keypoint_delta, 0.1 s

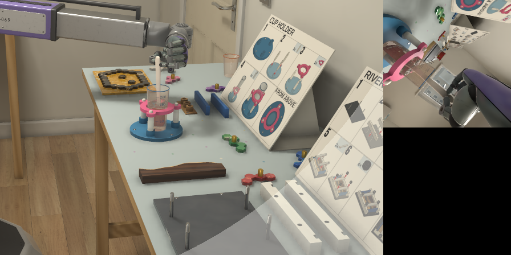R -74 470 1616, -70 2 -71, 71 0 -70, 0, tips 18 37 104, 19 58 103, 7 33 70, -8 29 64, -17 31 56. Base. Camera 659, 2 37 93, 100 -4 0

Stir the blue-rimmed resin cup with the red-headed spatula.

R484500474500500500500500500t499502497i501494497m500500500r500500499l501500501 B500500500
